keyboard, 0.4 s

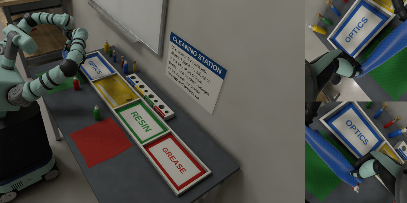R -427 927 1318, -57 74 -36, 61 67 43, 2, tips 12 32 105, 18 45 106, 4 47 105. L -526 928 1462, -54 76 -38, -62 -66 -43, 0, tips 13 -31 105, 18 -43 106, 3 -42 105. Base. Camera 1066, 5 68 73, 100 -7 0

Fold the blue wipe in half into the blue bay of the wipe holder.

R> x2
